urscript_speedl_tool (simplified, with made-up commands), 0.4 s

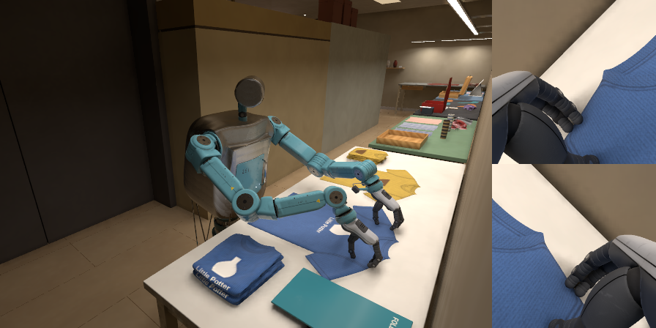R 365 598 749, 0 100 -1, 77 -1 -63, 40, tips 15 19 124, 21 74 125, 4 74 125. L 529 598 949, 1 100 0, -77 0 63, 40, tips 15 -20 124, 21 -74 125, 4 -74 125. Base. Camera 1413, 0 34 94, 100 1 0

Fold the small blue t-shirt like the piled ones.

right: speedl(in_tool([0.000, 0.000, 0.000, 0.00, 0.00, 0.00]), a=5)
right: rq_move(178)
right: set_thumb([0.000, 0.012, -0.001])
right: set_index([0.000, -0.016, 0.000])
right: set_middle([0.000, -0.017, 0.000])
left: speedl(in_tool([0.000, 0.000, 0.000, 0.00, 0.00, 0.00]), a=5)
left: rq_move(176)
left: set_thumb([0.000, -0.011, 0.000])
left: set_index([0.000, 0.016, 0.000])
left: set_middle([0.000, 0.016, 0.000])
set_base([0.000, 0.000, 0.000])
